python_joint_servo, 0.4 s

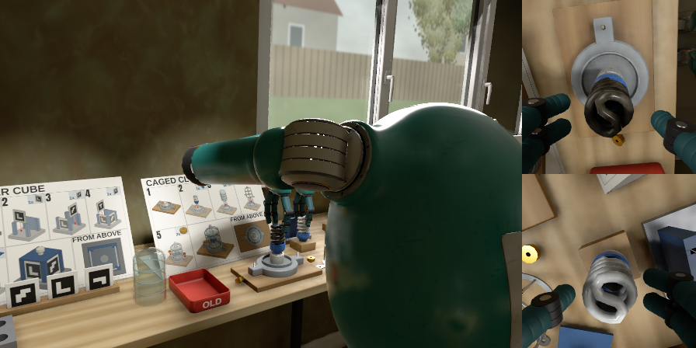R joints 74 37 -48 66 -113 97 -125, 575 -183 107, -2 0 -100, 95 -30 -2, 56, tips 0 -37 145, 12 36 146, -12 37 147. L joints 85 31 -63 93 -102 97 -113, 453 11 158, 1 0 -100, -99 15 -1, 67, tips 0 44 146, 12 -40 147, -12 -40 147. Torso joints 473. Base. Camera -456 651 512, 83 -53 -19, -53 -85 3
right.servo_j([1.284, 0.644, -0.839, 1.160, -1.968, 1.686, -2.181])
right.gripper.move(0.056)
right.move_thumb(0.000, -0.037, 0.145)
right.move_index(0.012, 0.036, 0.146)
right.move_middle(-0.012, 0.037, 0.147)
left.servo_j([1.480, 0.542, -1.098, 1.618, -1.777, 1.689, -1.964])
left.gripper.move(0.067)
left.move_thumb(0.000, 0.044, 0.146)
left.move_index(0.012, -0.040, 0.147)
left.move_middle(-0.012, -0.040, 0.147)
torso.move(0.473)
base.move(0.000, 0.000, 0.000)

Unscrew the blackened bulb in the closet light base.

right.servo_j([1.248, 0.619, -0.867, 1.117, -1.992, 1.618, -2.202])
right.gripper.move(0.057)
right.move_middle(-0.012, 0.036, 0.146)
left.servo_j([1.434, 0.526, -1.138, 1.599, -1.827, 1.635, -1.977])
left.gripper.move(0.058)
left.move_thumb(0.000, 0.040, 0.146)
left.move_index(0.012, -0.035, 0.147)
left.move_middle(-0.012, -0.034, 0.147)
